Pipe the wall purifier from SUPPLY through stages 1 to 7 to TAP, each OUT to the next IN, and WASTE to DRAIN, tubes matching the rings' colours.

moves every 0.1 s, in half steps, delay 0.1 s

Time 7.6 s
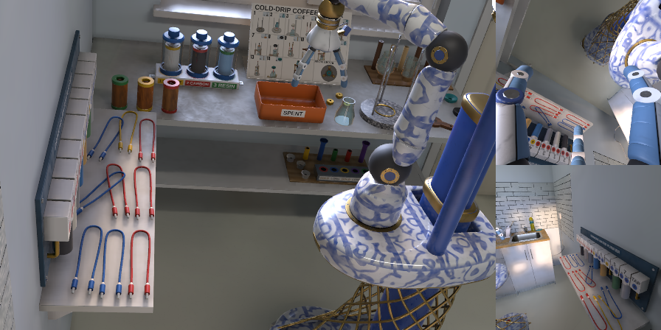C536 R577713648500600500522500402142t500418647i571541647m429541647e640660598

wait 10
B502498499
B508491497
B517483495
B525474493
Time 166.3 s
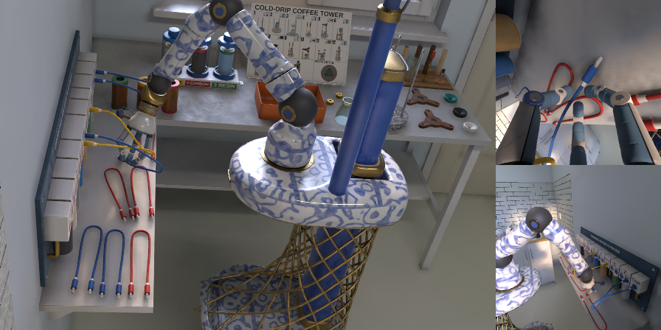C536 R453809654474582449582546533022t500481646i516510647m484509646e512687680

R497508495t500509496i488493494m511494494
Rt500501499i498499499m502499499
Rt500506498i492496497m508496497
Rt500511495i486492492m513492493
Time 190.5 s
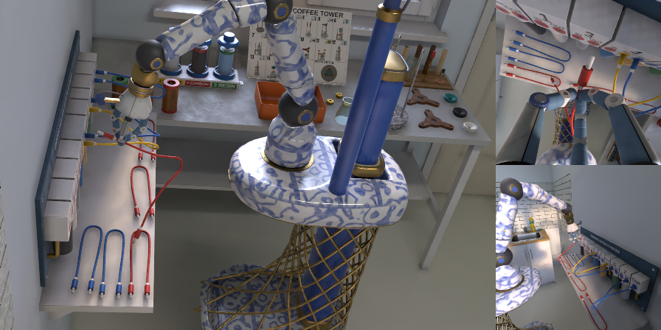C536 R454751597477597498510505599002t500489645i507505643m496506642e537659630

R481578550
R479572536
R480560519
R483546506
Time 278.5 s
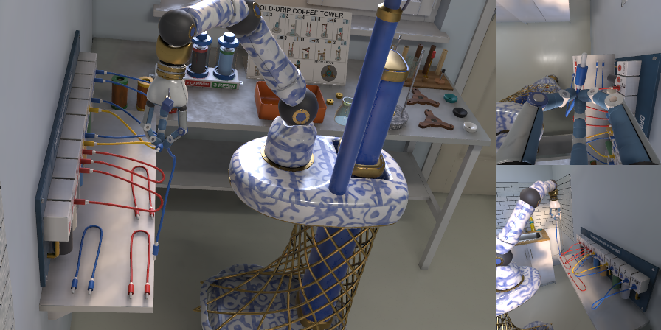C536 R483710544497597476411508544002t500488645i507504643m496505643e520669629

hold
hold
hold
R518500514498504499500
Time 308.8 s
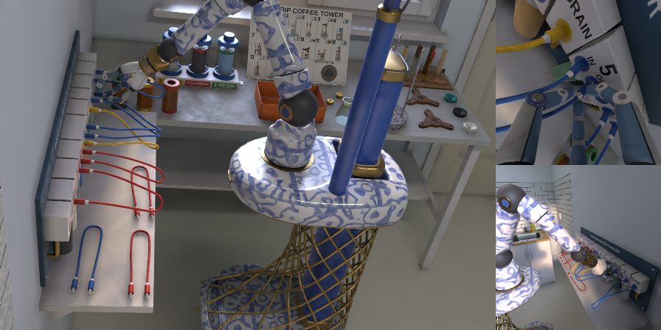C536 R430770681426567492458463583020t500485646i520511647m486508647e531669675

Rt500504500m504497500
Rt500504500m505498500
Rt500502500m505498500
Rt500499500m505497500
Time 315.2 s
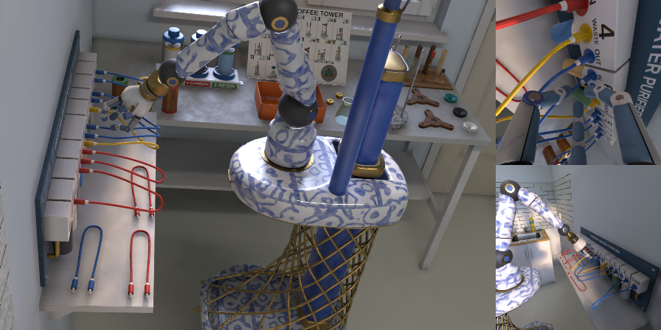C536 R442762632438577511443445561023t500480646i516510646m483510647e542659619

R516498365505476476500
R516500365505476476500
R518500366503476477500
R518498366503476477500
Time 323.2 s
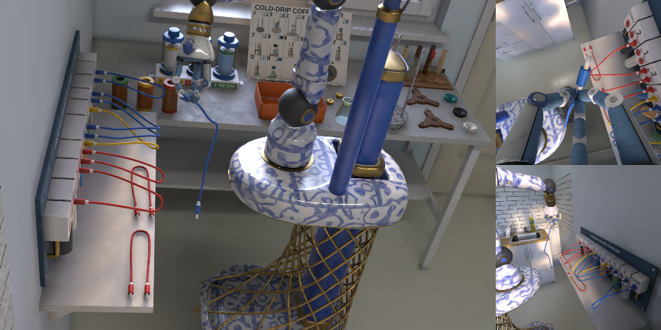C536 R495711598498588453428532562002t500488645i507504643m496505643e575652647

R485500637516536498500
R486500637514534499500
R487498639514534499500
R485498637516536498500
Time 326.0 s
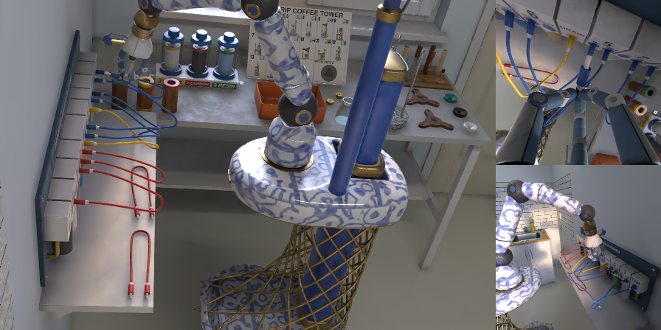C536 R447750669477597498509504599002t500488645i507504643m496505643e530661637

R498562420
R495564433
R490562447
R487554470
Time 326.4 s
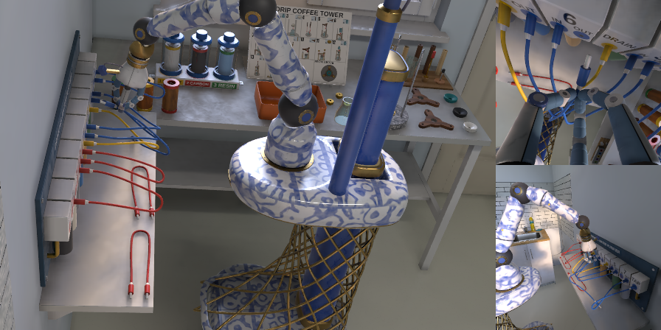C536 R446763652478597498509504599002t500488645i507504643m497505643e528663631

R485544489
R487532499
R491520498
R496510499
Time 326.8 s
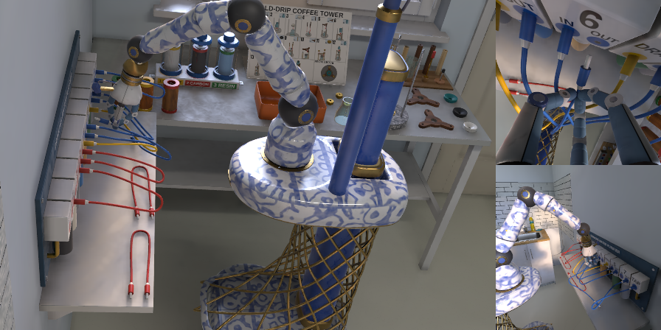C536 R443773648478597498509504599002t500488645i507504643m496505643e522667628

R498504500
hold
hold
R500498500500500498500
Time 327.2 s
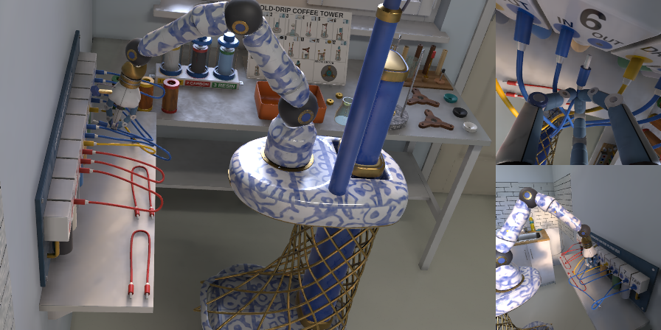C536 R443775648478597498509504599002t500488645i507504643m496505643e521668628

R495494505501500487500
R490488509502500475500
R487484507503502469500
R487484505503502469500
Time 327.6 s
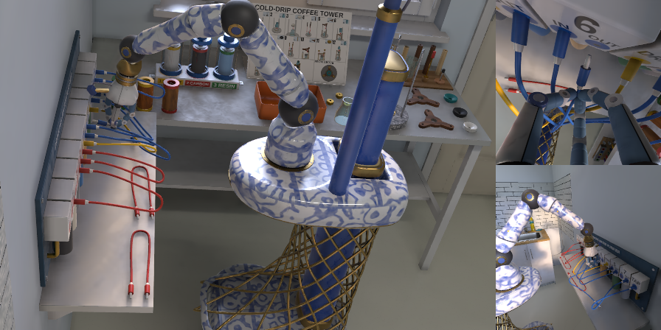C536 R442774649487599499509503600002t500488645i507504643m496505643e518671627

R488488503502500481500
R490496500
R492498500
R492500500500500500500
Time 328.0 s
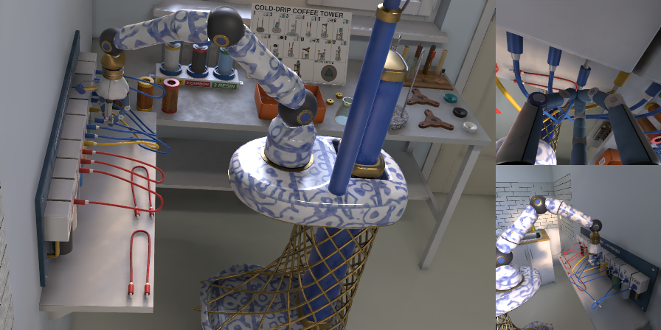C536 R440771649501600500510500599002t500488645i507504643m496505643e511677627

R494500499
R496498499
R498496499499502504500
R500494498498506511500
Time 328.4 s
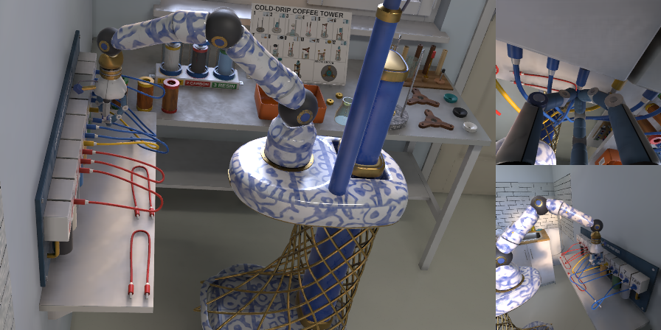C536 R438771649501600500510500599002t500488645i507504643m496505643e510678627

R501492496499508513500
R503492495499508513500
R501494496498506511500
R501494498498504509500
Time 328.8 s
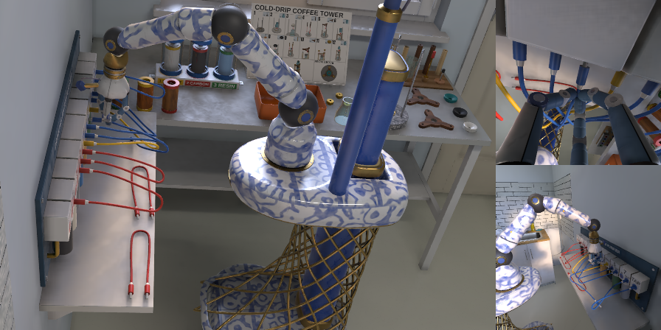C536 R438770648493600499515502599002t500488645i507504643m496505643e514674627

hold
hold
hold
R498498499499500504500t500514493i484490489m513489490
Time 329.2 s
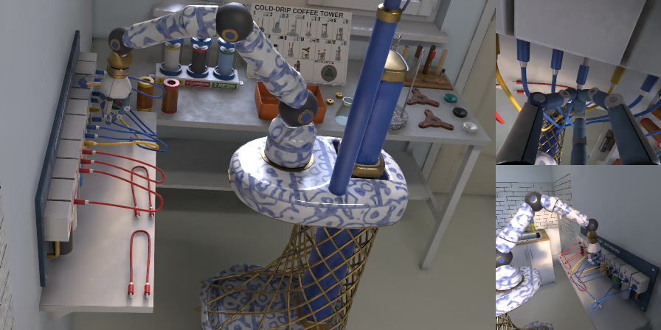C536 R439769648490599498517503599002t500488645i507504644m496505643e516673627

R495496497500500508500t500513493i485491490m512490491
R493496497i486492491m511490492
R491498498t500512494m511491492
Ri487492491
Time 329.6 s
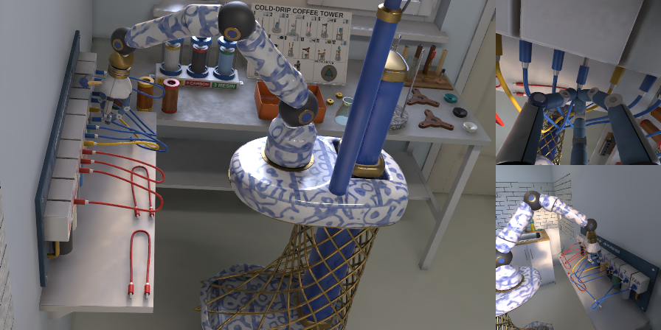C536 R438769648486599498516504599002t500488645i507505644m496505643e517672627

Rm510491492
hold
Rm510491493
Rt500511494i488492492
R496504499m509491493
R498508500
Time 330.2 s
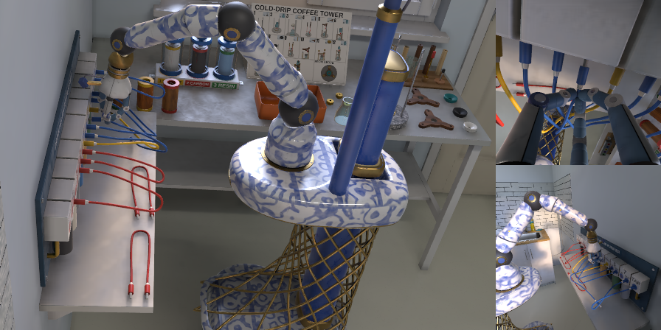C536 R438769648487599498516504599002t500488645i507505644m496505643e517672627

R494506499t500511495m509492494
R489500498
R487498499i489493493
R485500499i488492492
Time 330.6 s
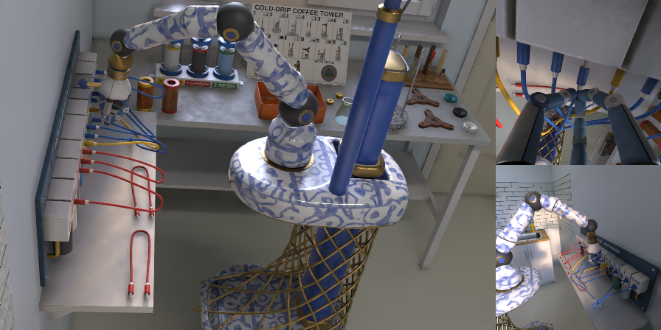C536 R438770648487599498516504599002t500489645i507505644m496506643e516672627

R485502497m509491493
R489502498
hold
R490500500
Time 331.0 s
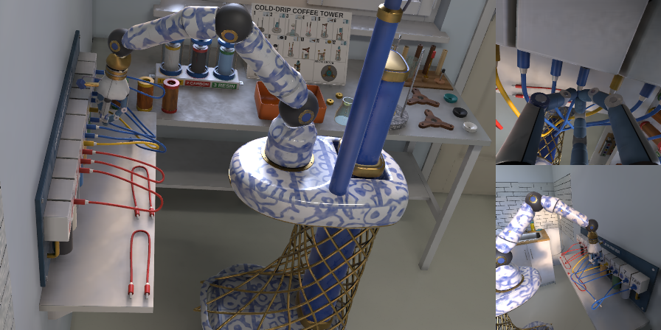C536 R437770647487599498516504599002t500489645i507505644m496506643e515673627

hold
hold
R494500499i489492493m509491494
R496500499t500505497i494495496m503494497
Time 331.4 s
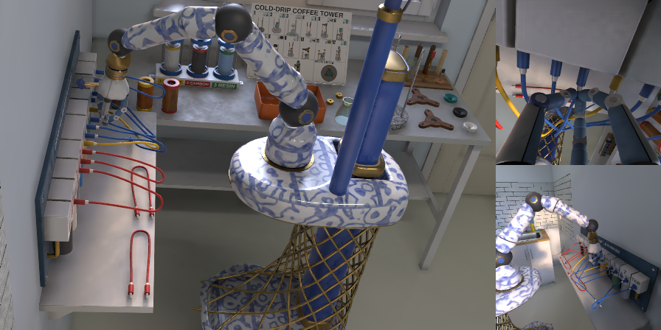C536 R436770647487599498516504599002t500489645i507505644m496506643e515673627

Rt500496499i505501500m492501501
R496500499501500504500t500489501i512506502m485505503
R496502499505492511500t500488501i514507502m484506503
R500502500508480519500i511506502m485506503
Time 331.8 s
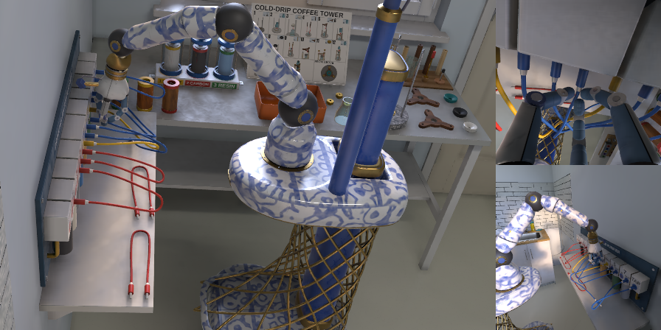C536 R436770647484599499516504599015t500482646i513508645m490507644e515673627

R502502500512472526500t500497501i505502501m487505503
R501502498513468530500m494503502
R501502498514466532500m501500500
R500502498514466534500
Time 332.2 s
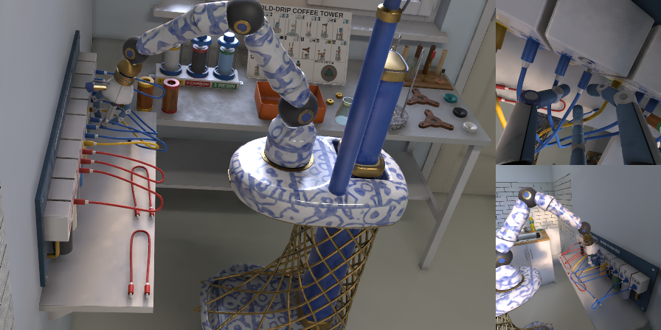C536 R435770647466594502495496600034t500477647i521512646m476513647e522668628

R500502498514466534500i499500500m504498499
R500502498514468534500m502499500
R502504500513470530500
R502504501514474524500i500498500
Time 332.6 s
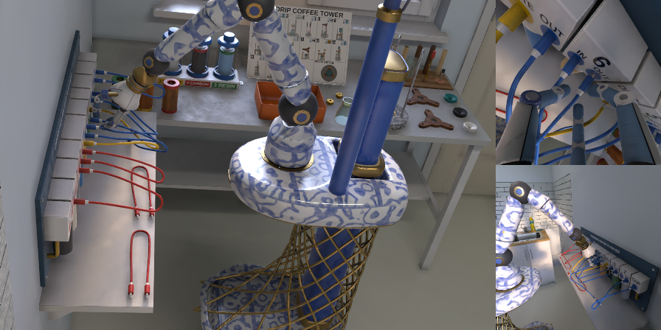C536 R435771647443582500474482595031t500477647i519513647m480512647e528662639

R500502502512474524500
R498502499512474524500t500499500i500497500e505516601
R495498497509474522500i501496500
R497500495506480517500m501501500
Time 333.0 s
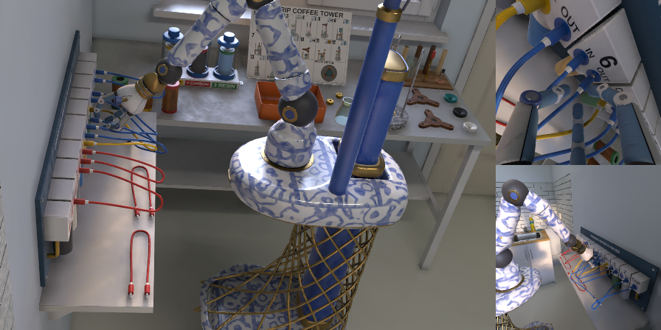C536 R435771648431572497462467587030t500477647i519513647m479511647e530663660

R497502497503488512500i502496500
Ri501496500
Ri500499500
R500502498m500501500
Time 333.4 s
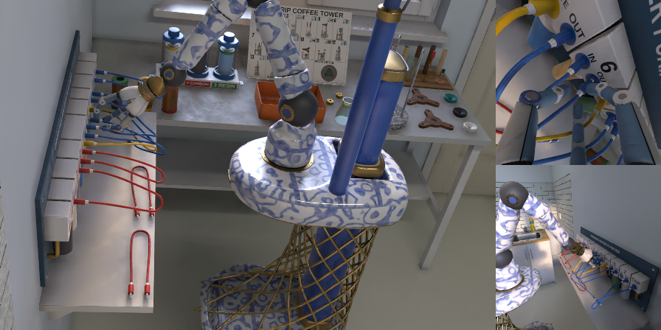C536 R434770647426567493458463583030t500477647i521510647m480511647e530666668

Ri499500500
hold
R498500499500498500500i499501500m500501500
R495500497t500499500i499501499
R495500497500498500500
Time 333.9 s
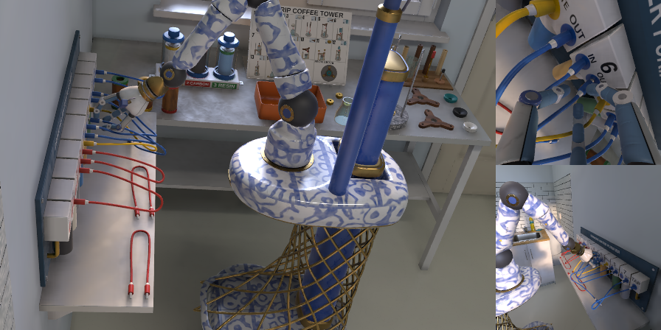C536 R434770647426567492458463583030t500477647i520511647m480511647e530666668

Rm500501500
R498500499
Rt500501500m501500500
Rt500505500i497498501m504498500
Rm504497500
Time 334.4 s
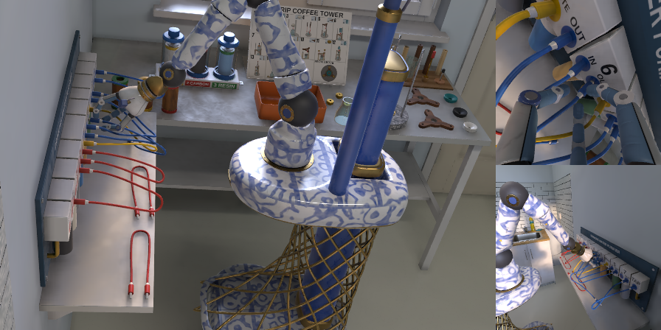C536 R434770646426567492457463582030t500477647i519512646m481511647e530666668

Rt500505500i499499500m504497500
Rt500505500i501500500m504497500
Rt500505500m504497500
Rt500505500m505497500
